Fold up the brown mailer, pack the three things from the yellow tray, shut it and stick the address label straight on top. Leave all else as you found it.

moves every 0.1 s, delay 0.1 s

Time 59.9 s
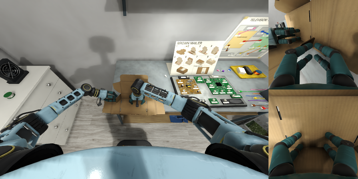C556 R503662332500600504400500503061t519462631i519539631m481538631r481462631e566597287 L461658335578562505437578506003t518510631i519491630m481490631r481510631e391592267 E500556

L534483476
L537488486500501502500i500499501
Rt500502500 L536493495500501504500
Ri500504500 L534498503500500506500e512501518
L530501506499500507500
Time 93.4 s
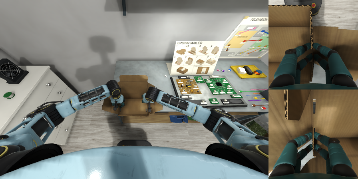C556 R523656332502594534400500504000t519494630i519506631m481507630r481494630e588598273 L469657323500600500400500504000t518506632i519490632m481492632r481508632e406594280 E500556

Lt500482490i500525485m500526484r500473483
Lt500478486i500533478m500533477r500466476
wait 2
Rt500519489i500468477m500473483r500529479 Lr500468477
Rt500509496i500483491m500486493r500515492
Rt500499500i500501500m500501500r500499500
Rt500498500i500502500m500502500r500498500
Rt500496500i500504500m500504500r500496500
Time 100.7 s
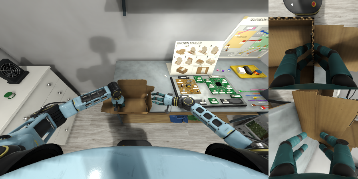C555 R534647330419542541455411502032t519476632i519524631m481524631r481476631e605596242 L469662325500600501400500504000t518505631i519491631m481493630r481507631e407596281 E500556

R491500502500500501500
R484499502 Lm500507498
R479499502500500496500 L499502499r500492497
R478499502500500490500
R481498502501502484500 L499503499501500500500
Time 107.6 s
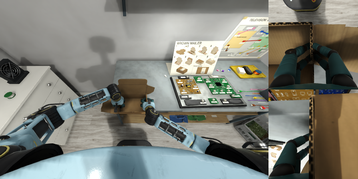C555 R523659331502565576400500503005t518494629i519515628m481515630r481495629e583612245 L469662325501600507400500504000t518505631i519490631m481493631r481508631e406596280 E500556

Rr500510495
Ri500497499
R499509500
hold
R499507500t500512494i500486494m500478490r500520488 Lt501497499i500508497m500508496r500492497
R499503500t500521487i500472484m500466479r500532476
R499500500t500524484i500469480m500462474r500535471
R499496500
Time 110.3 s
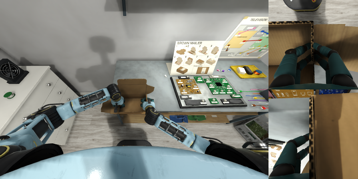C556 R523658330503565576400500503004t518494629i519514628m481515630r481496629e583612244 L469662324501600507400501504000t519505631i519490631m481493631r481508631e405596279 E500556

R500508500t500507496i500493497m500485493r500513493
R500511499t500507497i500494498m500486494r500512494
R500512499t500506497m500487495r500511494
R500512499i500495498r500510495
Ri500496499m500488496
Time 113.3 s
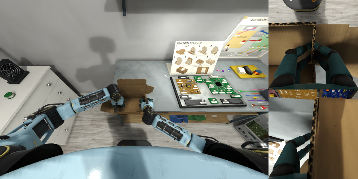C555 R521659331506565576400510500014t518489630i519518628m481519630r481488630e580613246 L469662325501600507400500504000t519506631i519491631m481493631r481508631e405596280 E500556

Rt500485501i500524503m500507501r500485501
Ri500525503
Ri500525502
Ri500526501m500501500
Ri500527501
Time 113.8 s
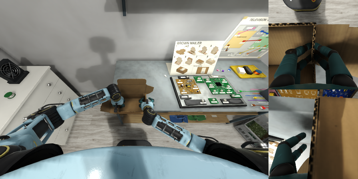C555 R521659331507564577401510500038t518474631i519528629m481526631r481473631e580613246 L469662325500600507400500504000t519506631i519491631m481493631r481508631e405596280 E500556

Rt500499501i500527501
Ri500527500
Ri500527500
R498512499i500528500
Ri500528500
R498511500504502498500t500504500i500497503m500496500r500504500 Lt500498499i500503499m500503499r500496498
R498510500503502500500t500505499i500496501m500494499r500506499 L499503499t500499500i500499500m500499500r500499500
R498508502502501502500t500510497i500486498m500486496r500515496 L498503499t500502500i500498500m500498500r500502500
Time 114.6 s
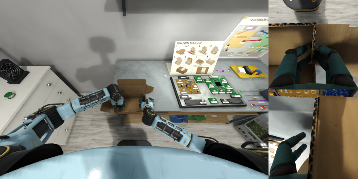C555 R521659331506563577400509501040t518475631i519531631m481526631r481475631e580613246 L469662325501600507400500504000t519506631i519491631m481493631r481508631e405596280 E500556

R499506503502501503500t500515495i500477494m500478493r500522492 Lt500505500i500496500m500496500r500504500
R499503503502501504500t500514495i500477493m500480493r500520492 L497502499t500513500i500489500m500490500r500511500
R498501504501501505500t500493502i500501502m500509503r500490503 L497502499t500522500i500480500m500485500r500518499
R499499504502501504500t500488504i500510504m500514504r500485505 L496500500t500524500i500479500m500488500r500519499
Rt500488504i500512505m500515504r500483505 L495497500t500522501i500492500
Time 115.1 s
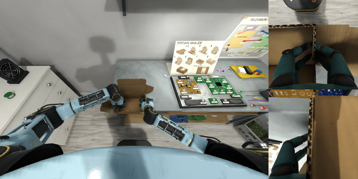C555 R520659331500566575400501499016t518484629i519516629m481515629r481486628e582613246 L469662324501600507400501504024t519517629i519477631m481481631r481520631e405595279 E500556

R500500501502501501500t500496501i500505502m500507502r500493502 L495485500t500514500i500501500r500502500
Rm500501500r500499500 L494469499t500498500i500507499m500505498r500493499
Rm500498500 L489456498498499500500t500485499i500514497m500513496r500483497
L483451498494497500500t500479496i500520493m500521492r500477493
R500500499r500501500 L474453499493496496500t500497501i500498501m500494501r500503501
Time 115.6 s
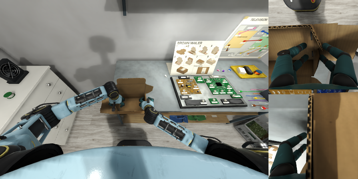C556 R520659332500565576400500500031t518477631i519524632m481524631r481476631e582613245 L466652324501600506400501503026t519523630i519481629m481484629r481518629e400591279 E500556

R500498499 L468458499494497489500r500510503
R500497499 L461464499497499483500
R500496499 L457470498499500479500m500494502
R500491499 L457478498500501479500
R501482499 L462487499500500480500
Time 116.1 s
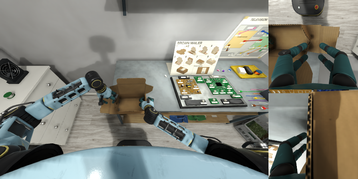C556 R521658331500564576400500500031t518477631i519524632m481523631r481477631e582613245 L452637323519598500402519500031t519524631i519477631m481476631r481523631e385582269 E500556

R501474499 L466495500500500481500
R501469500 L469500501500500482500
R499465499 L469506501500500479500
R496459497 L466514501500500474500
R492458494493499502500 L465522501501500470500
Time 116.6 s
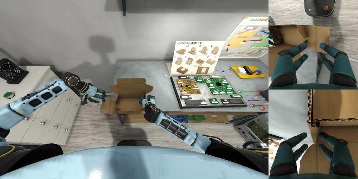C556 R520646331500564576400500500031t518477631i519524632m481523631r481477631e583612246 L439636324546589499411546500032t519524631i519476631m481476631r481524631e376574258 E500556

R486465492481497506500 L468527500502499469500e500508488
R478475489469495511500 L475529499502499470500
R471486487462493513500 L483528499502499472500
R463493487461493513500 L489524498501499477500
R456497489466493512500 L494518497
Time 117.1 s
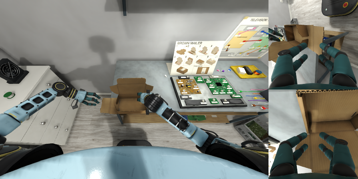C556 R513636327489585552401488498031t518477631i519524632m481523631r481477631e575613256 L429646324578563499437578500032t519524631i519476631m481476631r481524631e379581255 E500556

R451500491471495510500 L497511498
R447502494474495509500 L500506498501500498500
R446504496476496508500 L501502498
R445506498476496508500
R446508498481497508500 L501499499
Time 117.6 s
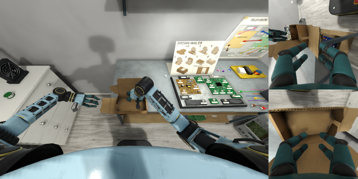C556 R492637325474596514403474499031t518477631i519524632m481523631r481477631e556611267 L428650324583555500445583501032t519524631i519476631m481476631r481524631e381584255 E500556

R447511497488498509500
R451515497494499509500
R456520497498499510500
R465525498500500508500
R474531499501500506500
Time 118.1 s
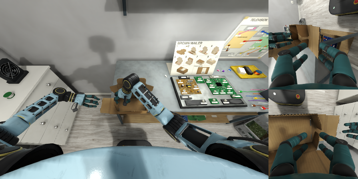C556 R472643324463593499407463500031t518477631i519524632m481523631r481477631e543609270 L428650324583555500445583501032t519524631i519476631m481476631r481524631e381584255 E500556

R485537499e499500501
R495541499e504500501
R502539500e506501500
R505531500
R504521499
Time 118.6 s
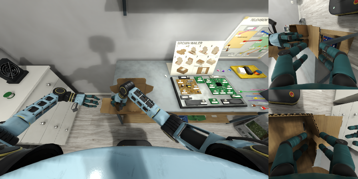C556 R466658324460592499408460500031t518477631i519524632m481523631r481477631e543609270 L428650324583555500445583501032t519524631i519476631m481476631r481524631e381584255 E500556

R503511499
hold
hold
R501504499r500497501
Rt500497501
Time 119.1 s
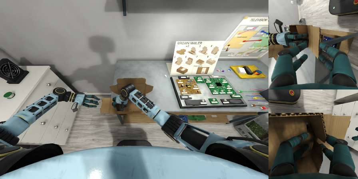C556 R467661324460592500408460500029t518479630i519524632m481523631r481479630e543609270 L428650324583555500445583501032t519524631i519476631m481476631r481524631e381584256 E500556

Rr500496501 L501501499
R501504499500500501500t501496502 L503509499
R501503499500500502500r500495502 L506518499
R502503499500500503500r500495502 L510523500
R502503499500500504500t500495502r500494502 L514524500500499500500
R504503499500500508500 L519520500
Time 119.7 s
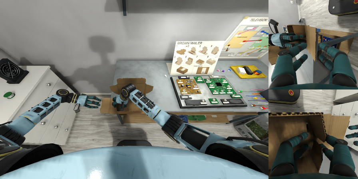C556 R467660324458591500409458500029t519478631i519524632m481523631r481479631e544609270 L431656324584555500445584501032t519524631i519476631m481476631r481524631e384588257 E500556

R505503499500500512500r500494501 L524515499
R506503499500500516500 L528510500
R506503499500500517500t500495501r500494501 L531505500
R506503499500500519500t500494501 L525501500
R507503499500500519500r500493501 L519497499
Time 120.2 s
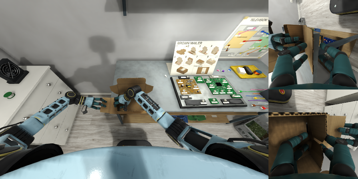C556 R468660324441581499419441499029t519478631i519524632m481523631r481478631e549612265 L441661324583555501445583500032t519524631i519476631m481476631r481524631e387592258 E500556

R507503499499501520500i500499499 L513495499
R507503499499501520500t500494501 L510493500e497495501
R506503499500501515500t500493501 L512486500
Rr500493502 L514479500
L515474499
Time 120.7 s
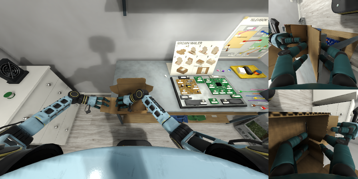C556 R469659324424565500435424500029t519478631i519523631m481523631r481478631e553614261 L446657324583555501445583500032t519524631i519476631m481476631r481524631e386591257 E500556

R502503499500500501500 L515472499
Rr500493501 L516473500
L517476500
Rr500492501 L513483500
Rt500493502
